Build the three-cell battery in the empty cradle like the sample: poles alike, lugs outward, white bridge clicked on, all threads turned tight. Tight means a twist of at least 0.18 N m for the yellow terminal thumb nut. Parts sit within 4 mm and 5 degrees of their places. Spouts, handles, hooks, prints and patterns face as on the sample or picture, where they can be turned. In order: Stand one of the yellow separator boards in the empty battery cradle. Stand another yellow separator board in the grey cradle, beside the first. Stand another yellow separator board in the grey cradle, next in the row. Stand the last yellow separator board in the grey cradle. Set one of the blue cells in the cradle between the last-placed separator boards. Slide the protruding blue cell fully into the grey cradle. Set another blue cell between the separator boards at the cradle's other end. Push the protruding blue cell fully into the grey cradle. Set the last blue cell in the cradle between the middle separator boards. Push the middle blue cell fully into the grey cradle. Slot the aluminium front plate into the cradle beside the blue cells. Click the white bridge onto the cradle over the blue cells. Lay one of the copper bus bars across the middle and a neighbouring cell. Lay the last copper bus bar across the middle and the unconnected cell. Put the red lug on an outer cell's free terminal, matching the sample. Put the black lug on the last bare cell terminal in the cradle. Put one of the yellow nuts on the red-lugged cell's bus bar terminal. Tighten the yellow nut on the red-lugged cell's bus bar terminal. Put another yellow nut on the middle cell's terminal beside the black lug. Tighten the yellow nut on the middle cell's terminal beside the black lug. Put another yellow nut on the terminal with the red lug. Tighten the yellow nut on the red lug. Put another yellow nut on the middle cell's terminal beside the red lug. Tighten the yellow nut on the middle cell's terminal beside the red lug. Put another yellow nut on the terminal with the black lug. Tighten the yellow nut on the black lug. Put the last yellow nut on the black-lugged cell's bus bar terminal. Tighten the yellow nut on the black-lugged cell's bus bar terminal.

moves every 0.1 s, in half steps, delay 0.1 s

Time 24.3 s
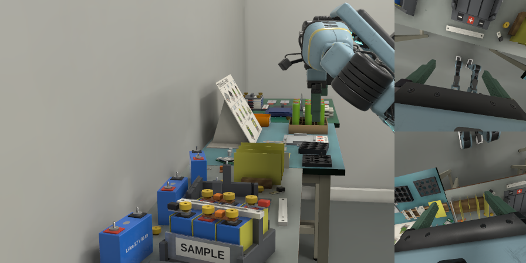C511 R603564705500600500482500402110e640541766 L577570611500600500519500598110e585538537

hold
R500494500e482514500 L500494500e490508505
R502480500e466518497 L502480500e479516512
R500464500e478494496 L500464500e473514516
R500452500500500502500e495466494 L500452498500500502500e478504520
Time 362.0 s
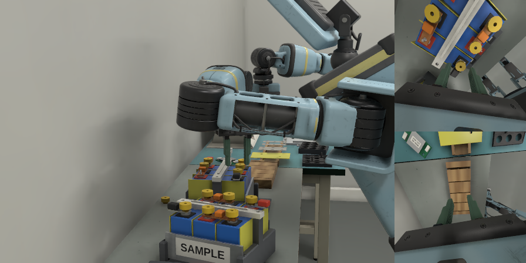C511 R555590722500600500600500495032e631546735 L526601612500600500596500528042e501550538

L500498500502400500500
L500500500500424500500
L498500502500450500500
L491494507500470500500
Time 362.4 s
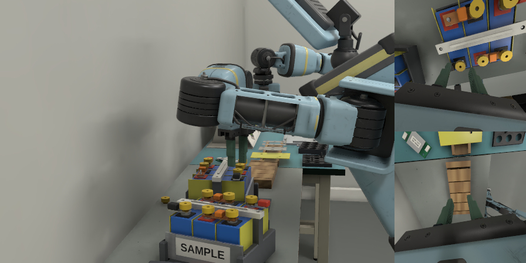C511 R555590722500600500600500495032e631546735 L526601612500600500561500580042e501547538

L479486514502482502500
L464480525502482504500e503484508
L449478533503474506500e506478520
L437484540503468506500
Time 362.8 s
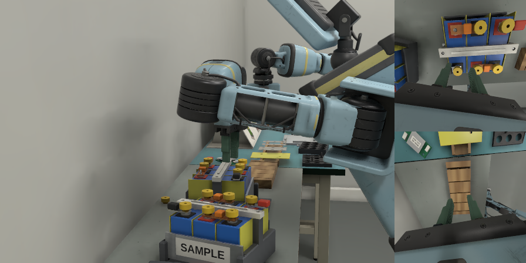C511 R555590722500600500600500495032e631546735 L520598616498600501546500589042e501545539

L430492545503466506500
L428500547503464506500
L428506547503464508500
L428518545501464508500
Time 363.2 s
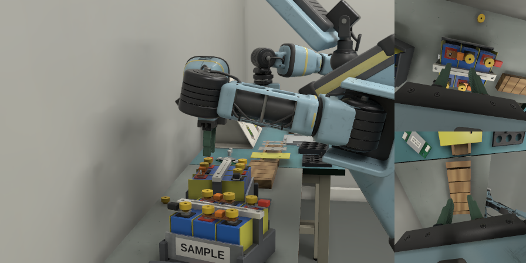C511 R555590722500600500600500495032e631546735 L505597626494600501521500598042e502544546

L428534545501464508500e506514550
L430554543501466508500e506522550
L434570542501468508500e509536553
Re498504500 L441586537501470506500e509548555
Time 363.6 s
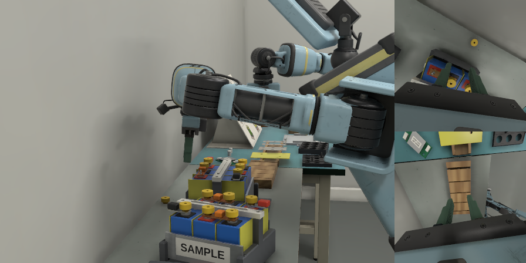C511 R555590722500600500600500495032e631546735 L490605635488599499495500600042e504547556

L445582535501472506500e515544553
L449576531501476506500
L458572526499480506500
L470552519498484504500
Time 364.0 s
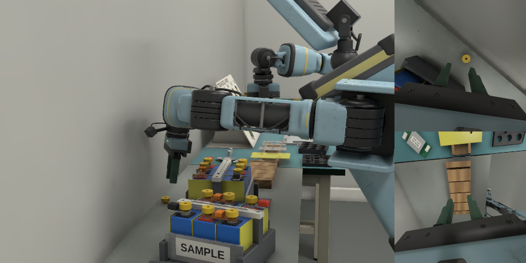C511 R555590722500600500600500495032e631546735 L478622642485599496476500597042e507557568

L481532514500490502500
L491516507
L496508502
hold
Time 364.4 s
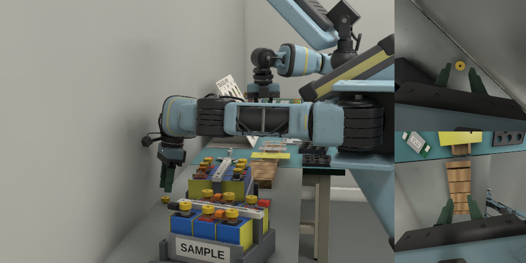C511 R555590722500600500600500495032e631546735 L475628644484599495469500595042e510562575

hold
hold
L500510500500494502500
L500522500498490504500
L502532502498492504500
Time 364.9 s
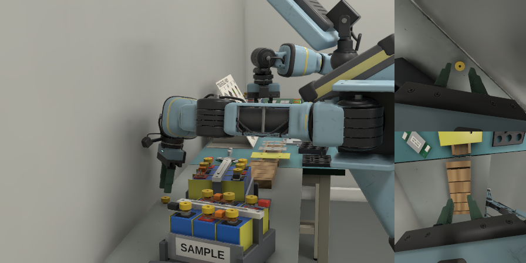C511 R555590722500600500600500495032e631546735 L475628645483598495468500595042e510563575

L500532502
L500520500
hold
hold
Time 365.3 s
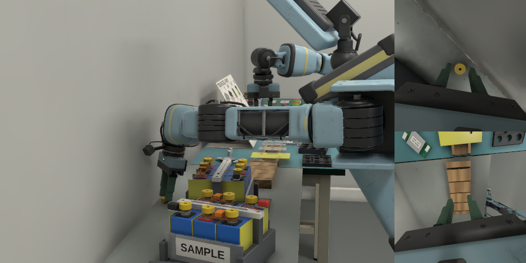C511 R555590722500600500600500495032e631546735 L475634645482598493465500594042e511566577

L500500500500500500460
L500500500500500500460
L500500500500500500464
hold
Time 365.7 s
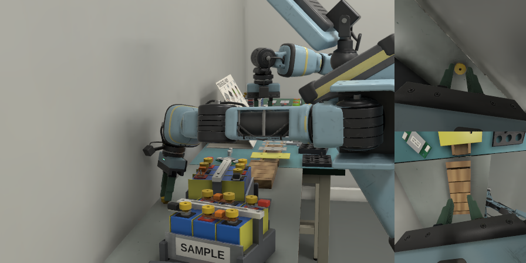C511 R555590722500600500600500495032e631546735 L475634645482598493465500594026e511566576

hold
hold
L502486496500496500500
L505470493500494500500
L513448487500490500500
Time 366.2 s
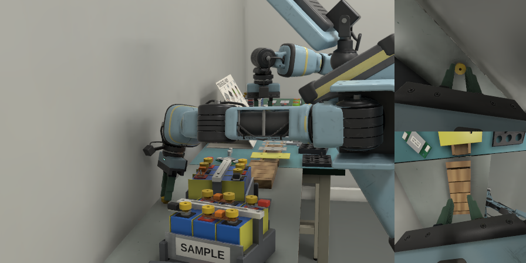C511 R555590722500600500600500495032e631546735 L475634644482598493464500593025e511566576

L520432480500486500500e484452475
L528418473500478500500e485442465
L535412465500474498500e484446461
L540414458500468498500e486448457
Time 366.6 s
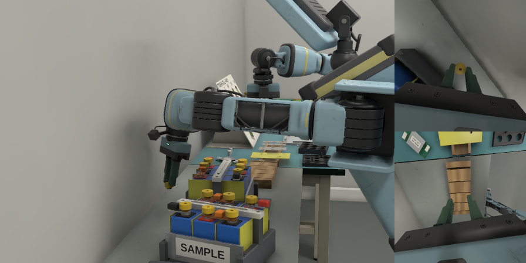C511 R555590722500600500600500495032e631546735 L479620640482598492454499589025e508556570

L546422456500466498500e488452457
L548432455498464500500e494454458
L546442456498464500500
L546464454500464498500
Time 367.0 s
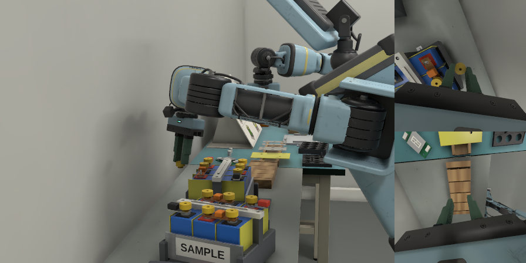C511 R555589722500600500600500495032e631546735 L488603631485598488434499575025e505546560

L544478454500464498500
L540498458500468498500
L535510467500474500500
L526514476500480500500
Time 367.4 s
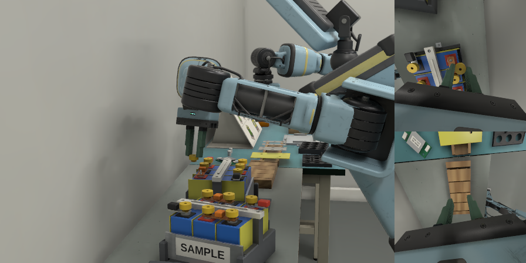C511 R555590722500600500600500495032e631546735 L498598622489598484417499556025e504542552

L517510484498488500500
L507506493500494498500
hold
L500500500
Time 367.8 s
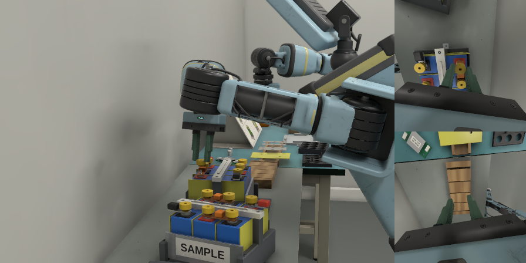C511 R555590722500600500600500495032e631546735 L502600618491598483412500547025e503543549

hold
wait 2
L498508500
L498514498498500500500
L498518498
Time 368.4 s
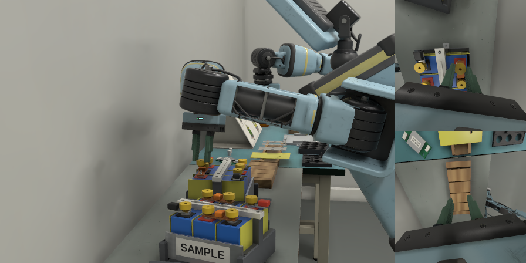C511 R555590722500600500600500495032e631546735 L502601618491598483412500547025e503543549

L500516500
L500514500
L500512500
L500508500
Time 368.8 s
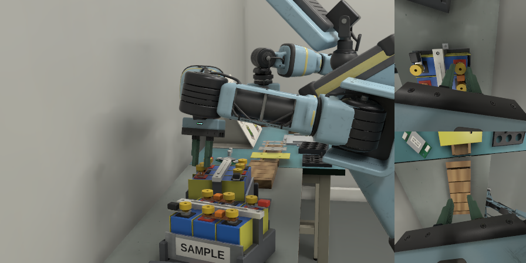C511 R555590722500600500600500495032e631546735 L501604618491598483412500547025e503545549

hold
hold
L500504500500500500510
L500504500500500500507
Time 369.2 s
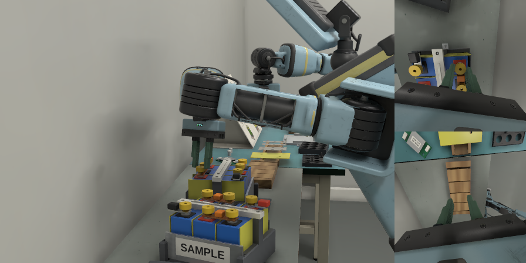C511 R555590722500600500600500495032e631546735 L501605618491598483412500547026e503546549

L500502500
hold
L500498500502500500500
L500498500504500500500e499496494
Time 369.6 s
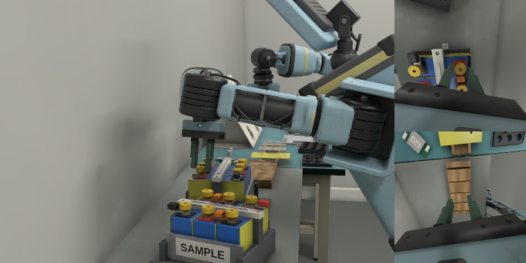C511 R555590722500600500600500495032e631546735 L501605618491598483412500547032e502546549

L500500500510500495500e498496480
L500500500513500493500
L500500498515500491500
L498496500517500492500
